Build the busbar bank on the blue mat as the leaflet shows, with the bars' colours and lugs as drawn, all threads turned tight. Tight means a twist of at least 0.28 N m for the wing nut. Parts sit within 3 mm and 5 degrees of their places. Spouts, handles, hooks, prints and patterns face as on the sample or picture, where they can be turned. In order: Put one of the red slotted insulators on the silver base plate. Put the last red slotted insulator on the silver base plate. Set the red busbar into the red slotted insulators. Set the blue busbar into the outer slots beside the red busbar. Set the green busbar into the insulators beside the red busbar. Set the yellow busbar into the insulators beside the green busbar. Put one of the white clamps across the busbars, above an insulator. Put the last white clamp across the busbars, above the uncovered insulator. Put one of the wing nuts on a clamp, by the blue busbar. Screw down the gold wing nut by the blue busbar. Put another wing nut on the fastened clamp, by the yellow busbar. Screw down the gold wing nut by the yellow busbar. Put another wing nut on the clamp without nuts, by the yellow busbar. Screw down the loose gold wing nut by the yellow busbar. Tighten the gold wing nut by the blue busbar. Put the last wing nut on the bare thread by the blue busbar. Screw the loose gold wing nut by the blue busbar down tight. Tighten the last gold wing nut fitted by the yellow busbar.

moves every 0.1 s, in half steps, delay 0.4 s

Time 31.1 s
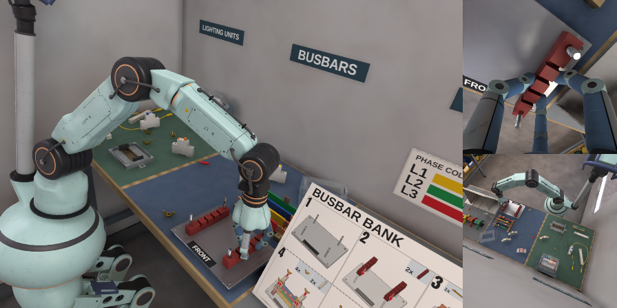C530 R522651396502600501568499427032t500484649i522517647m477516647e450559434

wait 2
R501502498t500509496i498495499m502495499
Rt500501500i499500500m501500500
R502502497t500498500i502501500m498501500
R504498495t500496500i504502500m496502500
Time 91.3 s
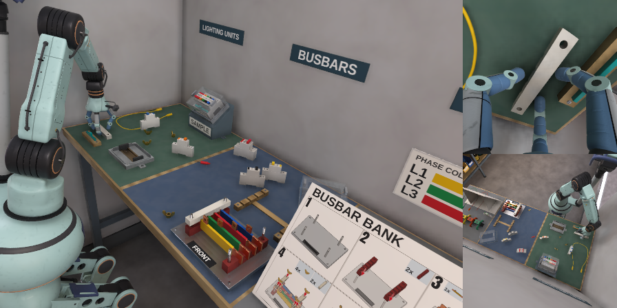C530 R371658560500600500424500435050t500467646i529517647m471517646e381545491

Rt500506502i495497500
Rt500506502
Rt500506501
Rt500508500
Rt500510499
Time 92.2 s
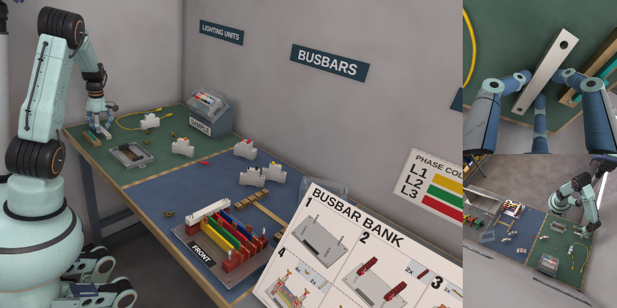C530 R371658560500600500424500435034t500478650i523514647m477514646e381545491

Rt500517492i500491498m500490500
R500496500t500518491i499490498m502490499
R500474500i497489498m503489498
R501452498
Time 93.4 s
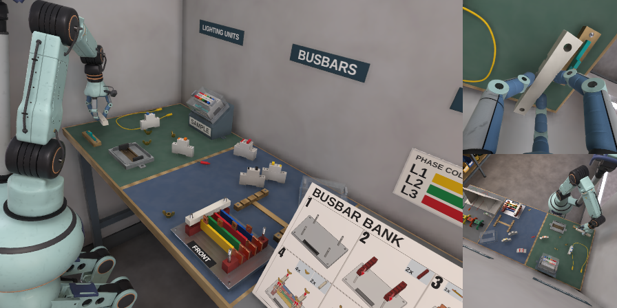C530 R374639557500600501416500446032t500484649i523516647m477516648e382540481

R571494421498562499500
R572494420498562499500
R575496419498562499500
R574496421498562499500
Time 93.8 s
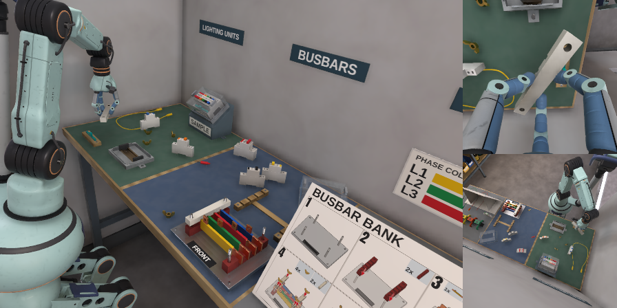C530 R387630543500600501400500491032t500484649i523516647m477516648e384535465

R574496421498562499500
R572496420498562499500
R572494420498562499500
R574496421498564499500
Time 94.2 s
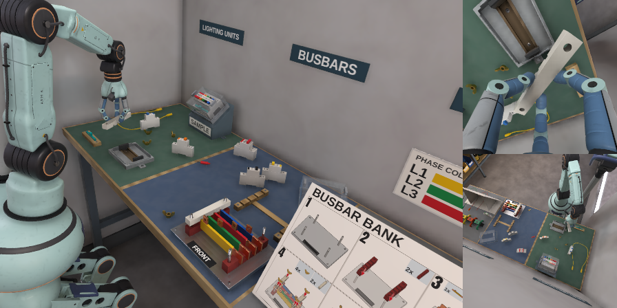C530 R403629525499600501408499538032t500484649i523516647m477516648e381533450

R577498418501564496500
R574498418503562493500
R574498418506562489500
R574500418508562486500
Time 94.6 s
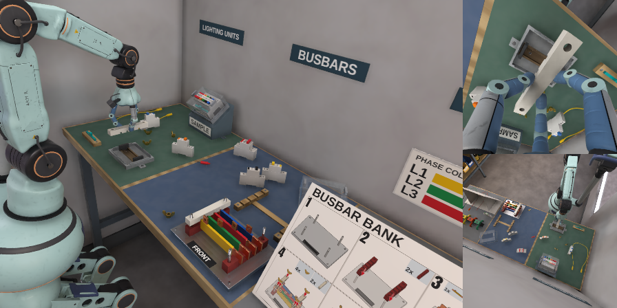C530 R418627508499600501436499576032t500484649i523516647m477516648e373533443

R572500417510562485500
R572500417510562485500
R574500418510562485500
R574502418508562486500
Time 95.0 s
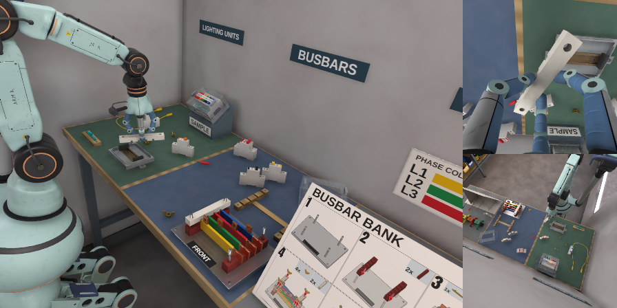C530 R435627490505600505478496598032t500484649i523516647m477516648e364533445

R572502417508564486500
R572502420508564486500
R572502420506562492500
R577504418507562498500
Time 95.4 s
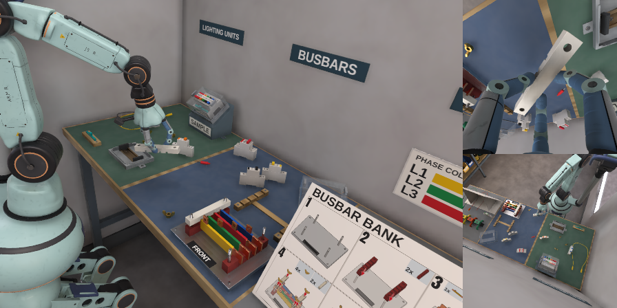C530 R451627473519598508525488596032t500484649i523516647m477516648e360533452

R577506418507564503500
R575506419507562508500
R574508418505562509500
R574508418507562511500
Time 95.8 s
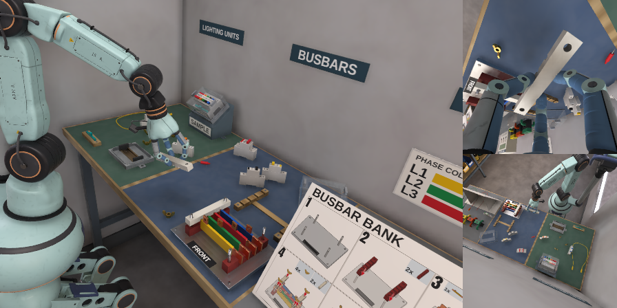C530 R466627455527596503565479573032t500484649i523516647m477516648e368533458

R575506419507562511500
R574506421507562511500
R572506420507564511500
R572508420507562511500
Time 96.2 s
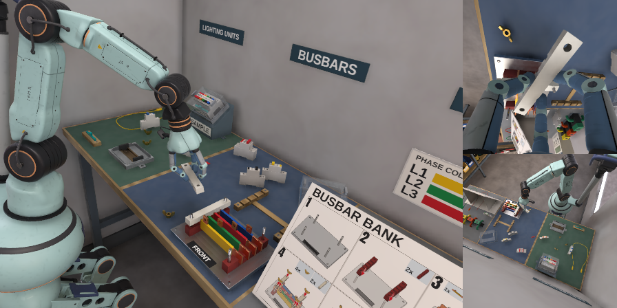C530 R483628437520598497593482533032t500484649i523516647m477516648e389535457

R571508421507562511500
R571508421508562509500
R571512421505562507500
R567516423503560505500
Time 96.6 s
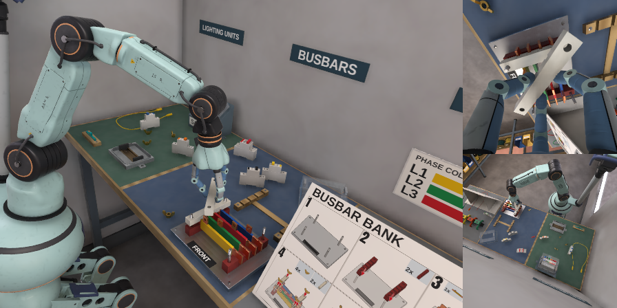C530 R499629420509600496598490485032t500484649i523516647m477516648e412542449

R553518440502548501500
R537516458501534498500
R519508479500518497500
hold
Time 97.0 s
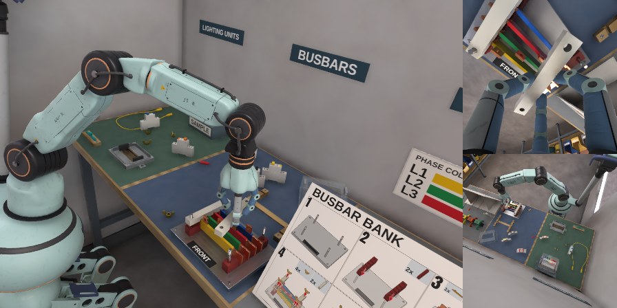C530 R514632403500600499581500441032t500484649i523516647m477516648e432557436

hold
hold
hold
R503502503498500499500
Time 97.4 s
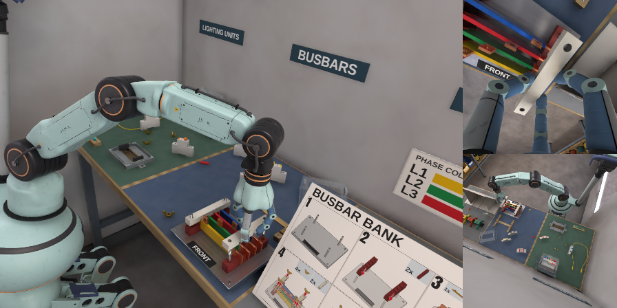C530 R521634395500600500566500425032t500484649i523516647m477516648e442569428

R505506504496500499500
R505510504
R503510503497498500500
R504510501
R502510501498500499500
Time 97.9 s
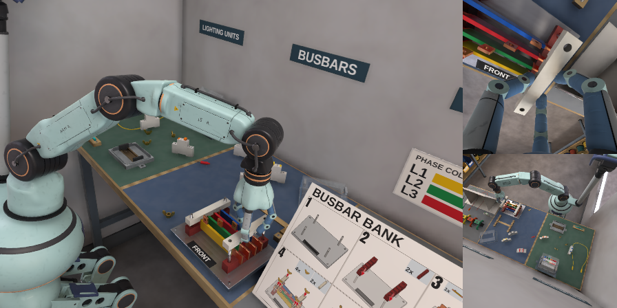C530 R522635395501600500566499425032t500484649i523516647m477516648e442568428

R500512500
R500510500
hold
hold
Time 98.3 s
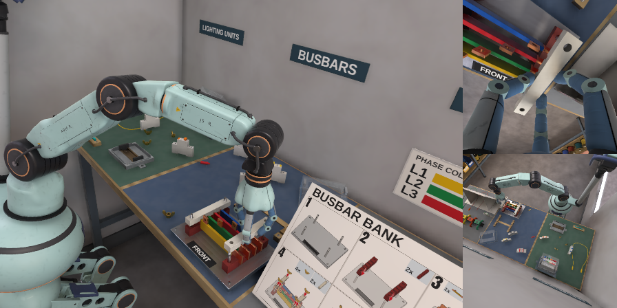C530 R523637396500600497567498426032t500484649i523516647m477516648e442569429

hold
R500516500
R500530500
R500530500
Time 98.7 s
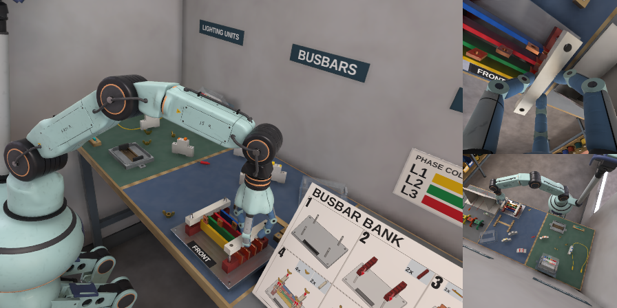C530 R523639396501600497567497426032t500484649i523516647m477516648e442569429

R500520500
R500510500
R500502500
hold
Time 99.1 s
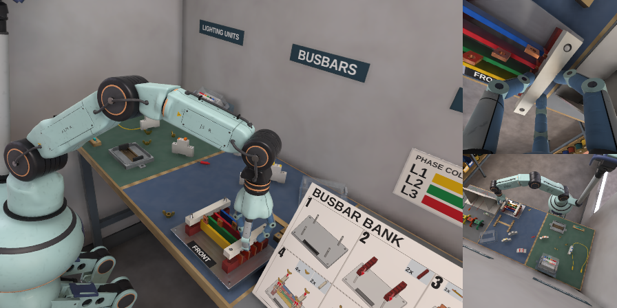C530 R523643396501600497567497426032t500484649i523516647m477516648e443569429

hold
R501500498t500509496i498495499m502495499
R503500497t500501500i499500500m501500500
R503500497t500498500i502501500m498501500
R504496495t500496500i504502500m496502500
R503480497t500486498i511504500m490504500
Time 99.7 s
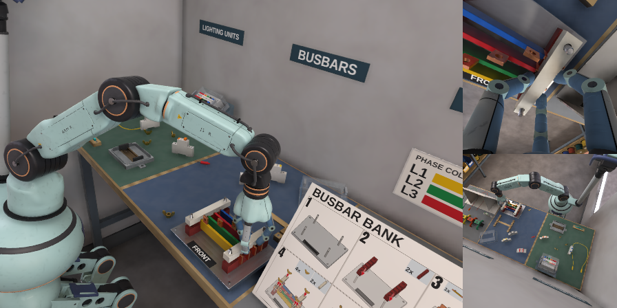C530 R523645396501600497567497426032t500484649i523516647m477516648e443570429

R501464498t500484496i509503500m493502499
R500458500t500489497i504500500m498499499
R499464502t500498499i497497500m503497499
R500480500i495496500
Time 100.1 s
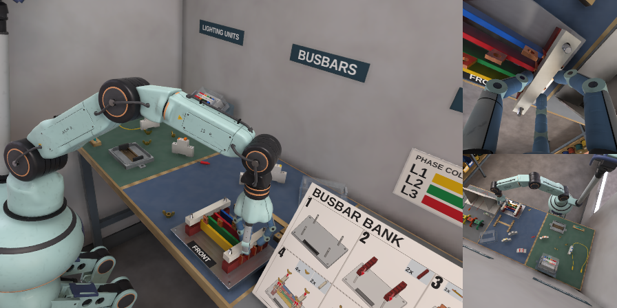C530 R523645395501600497567497426037t500479650i524517647m476517648e443570429

R500494500t500503500m503498500
hold
hold
R492486514500498497500t500505500i495497500m504497500
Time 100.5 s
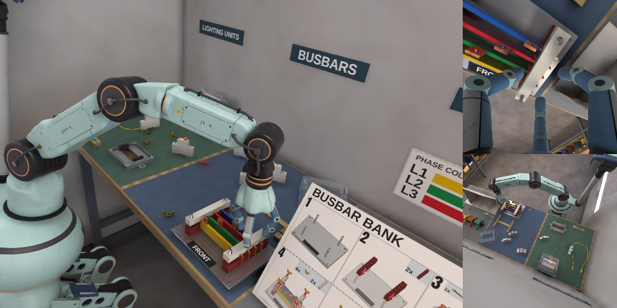C530 R523637395501600497567497426054t500466647i531519647m471518647e442569429

R481472533501494493500m504497500
R467474560500490487500t500505500i495497500m505497500
R453486580499488482500t500505500i496497500m504497500
R444492591499486479500t500505499i494496498m506496498
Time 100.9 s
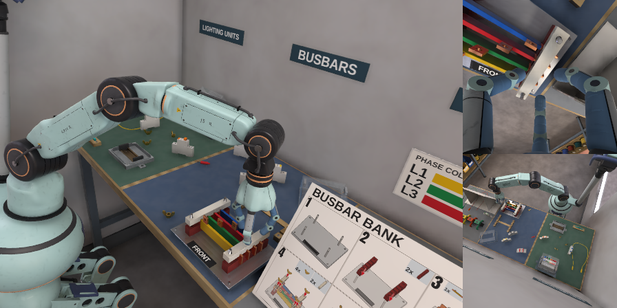C530 R523636395501600497567497426046t500469647i527516647m473516647e442569428

R443492593498486480500t500503500i498499500m502499500
R446494590499486482500t500506498i492495497m508495497
R444496591501484480500t500500501i501501501m499501501
R444494591501484480500
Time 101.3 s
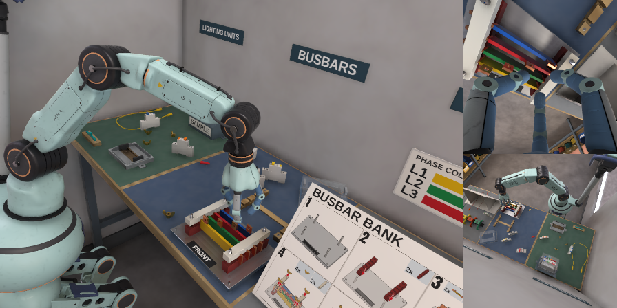C530 R515631410513599497572488431033t500475647i521512647m479512647e430555438

R444494591501486480500t500497501i504502501
R446496590499486482500
R447496591501486483500m499500500
R447496591501486486500
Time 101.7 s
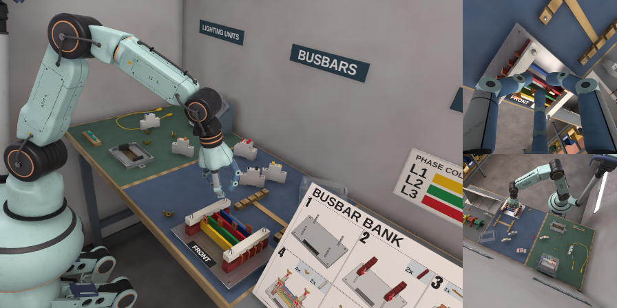C530 R503630430529596498576475440024t500479646i517510646m483510646e409541451

R446496590503484490500
R448498589507484495500
R448500589507484501500
R448500589506484502500
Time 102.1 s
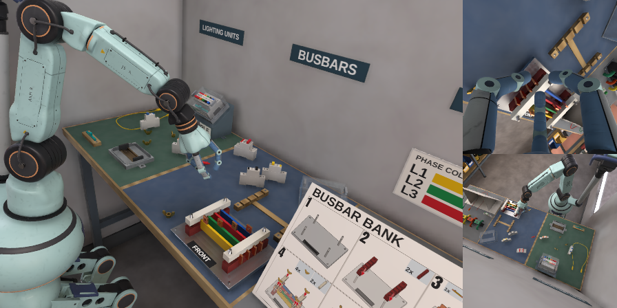C530 R491629450543590502578464448030t500477647i520511646m480512647e390535458

R447498591506484502500
R449498592507484503500
R450500591506484505500
R449500592505484507500
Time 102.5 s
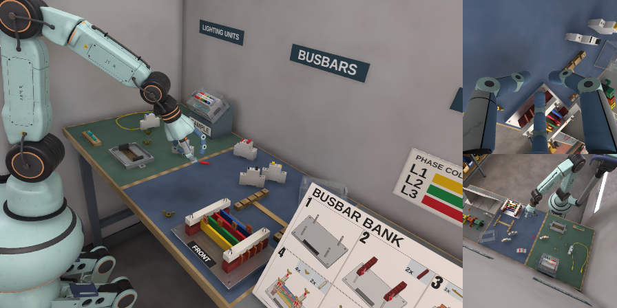C530 R479629470546588510582462457030t500477647i520511646m480511647e376533457

R447502594502484507500
R449502592498484509500
R447504594494484513500
R449504595492486517500
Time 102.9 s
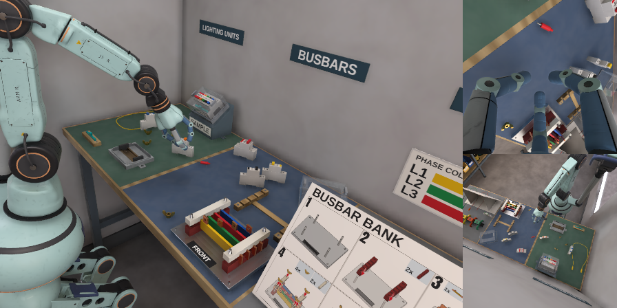C530 R468628490543589518587465465030t500477647i520511646m480511647e370533453

R450504594489486517500
R449506595485486519500
R449506595485486519500
R449508595488486518500
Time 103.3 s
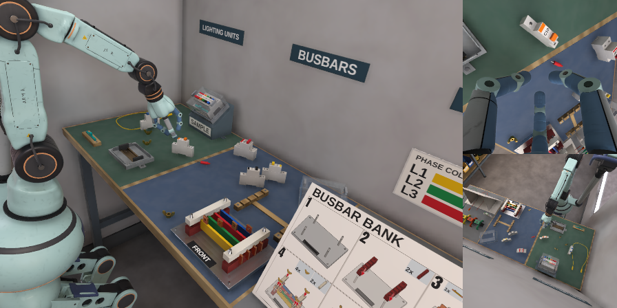C530 R456629510534592520593471477030t500477647i520511646m480511647e373533450

R450506594488486518500
R450506594488486518500
R452510592488486518500
R450520591487484516500
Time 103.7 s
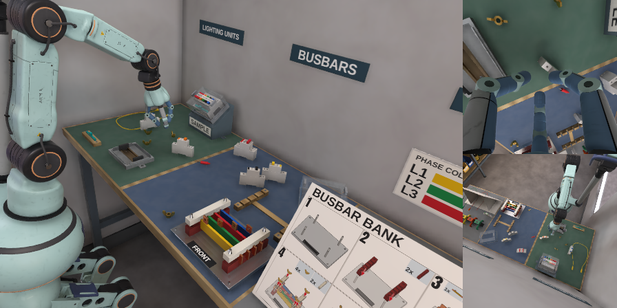C530 R444630530520597513598481490030t500477647i520511646m480511647e383534458

R452532585490484512500
R458554574494484511500
R465570559498486506500
R476564540500490503500
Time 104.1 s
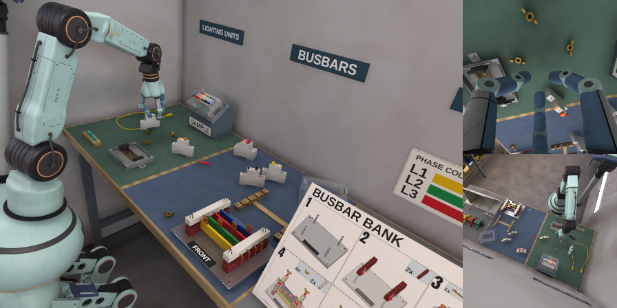C530 R432632550506600504600494502030t500477647i520511646m480511647e392539473

R486546524502492501500
R493524512
hold
hold
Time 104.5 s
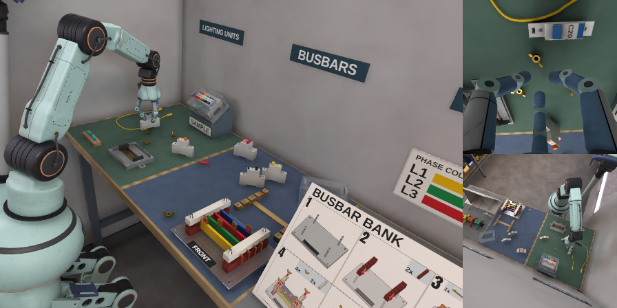C530 R423644565500600499599500513030t500477647i520511646m480511647e396548490

hold
hold
R495516493502502501500
R492534488
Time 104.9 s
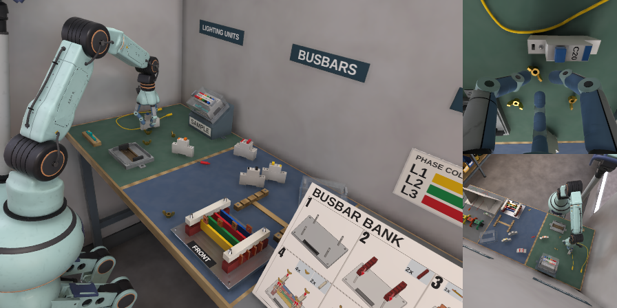C530 R422649568500600499599500515030t500477647i520511646m480511647e397550494

R493542489502502501500
R497542495
R500532497
R500520500
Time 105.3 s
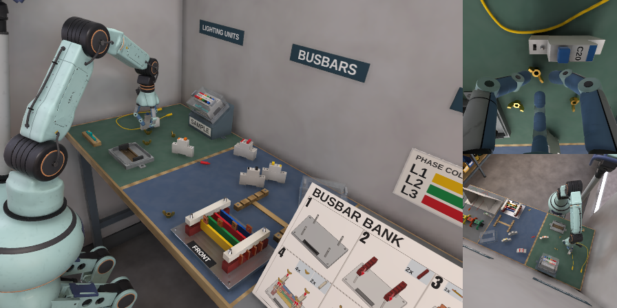C530 R421651567499600500599501515030t500477647i520511646m480511647e397550494

R500510500
hold
hold
Rt500505500i496498500m504498500
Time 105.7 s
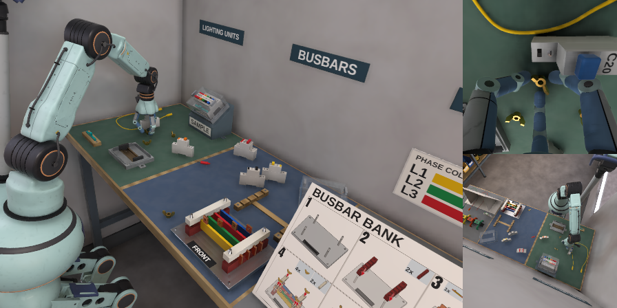C530 R421659566499600501599501514030t500477647i520511646m480511647e397551495

hold
Rt500505500i496498500
Rt500505500i496498500m504497500
Rt500505500i496498500m504498500
Rt500505500i496498500m504497500
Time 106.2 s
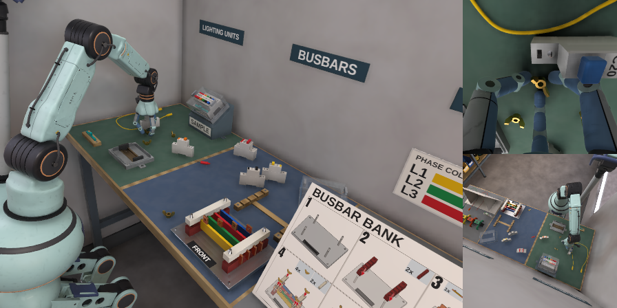C530 R421659566499600501599501514027t500479647i519511646m481511647e398552496

Rt500505500i496497500m505497500
Rt500505500i500499500m505497500
Rt500500499m506497499
R499504502t500499499i500500499m507496499
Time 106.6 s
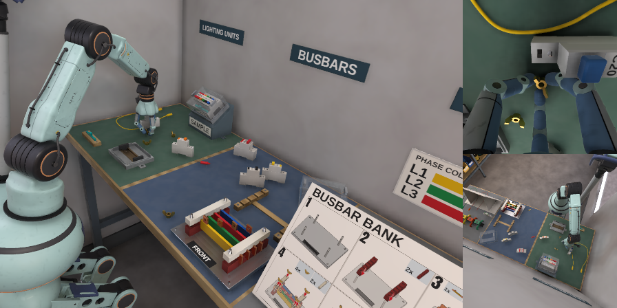C530 R421659565499600501599501514017t500485647i514509647m484509647e398552496

Rm507496499
Rt500505499i495497498m506497497
Rt500509497i489494495m510494494
Rt500512495i484492492m515492490
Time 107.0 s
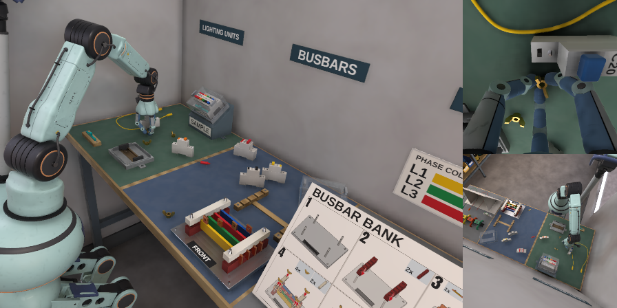C530 R421659565499600501599501514014t500487647i515508647m487508648e398552496

hold
Ri485492492
Rt500510495m514493492
hold
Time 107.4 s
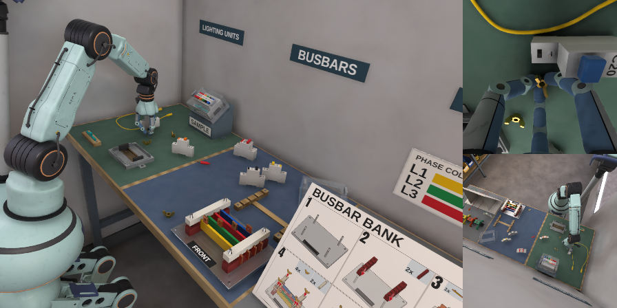C530 R421659566499600501599501514011t500489646i514508647m488506647e398552496

hold
R500478500
R500452500
R501436498500498500500
R505430494500492500500
R511424483500482500500
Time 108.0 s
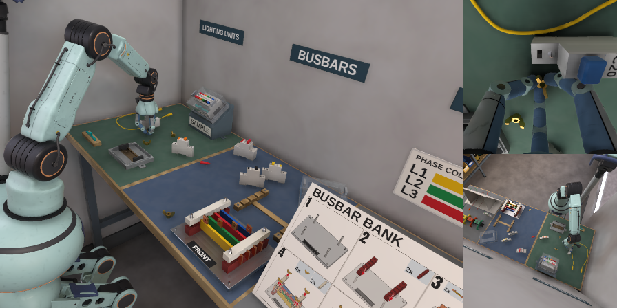C530 R421660566499600501599501514010t500490646i514508647m489506647e398552496

R518420471500474497500
R530428453501464493500i485491491m514495492
R544442433503454487500
R554464420505454478500
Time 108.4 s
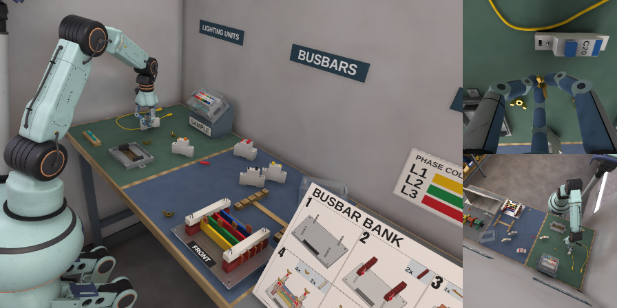C530 R421647565499600501599501517010t500490646i514508647m489506647e396548491

R556484414506456474500
R556492412505456471500
R557492410505456471500
R557492410507458472500
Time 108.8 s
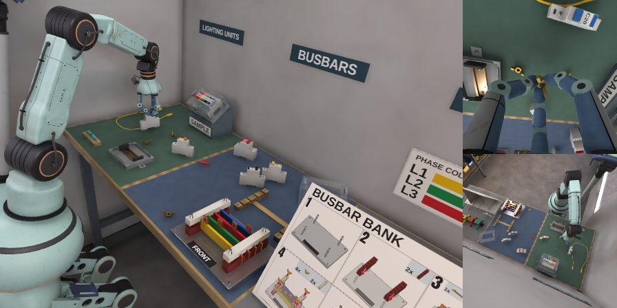C530 R428631555504600503590495543010t500490646i514508647m489506647e393541478

R557494410507458472500
R557496410501458473500
R558496408497458475500
R559496411489460478500
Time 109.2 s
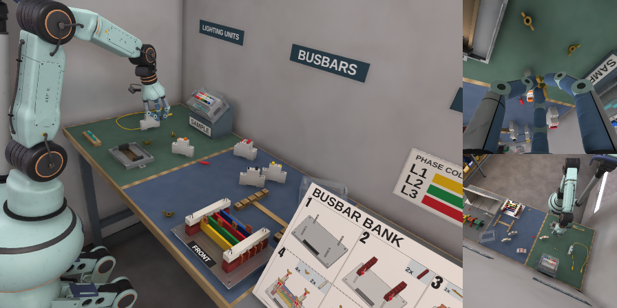C530 R441629536522597513568475569010t500490646i514508647m489507646e385535460

R560498410482460481500t500510494i484492491m514495493
R560500412475462483500
R560500412470464483500
R560500412469462485500
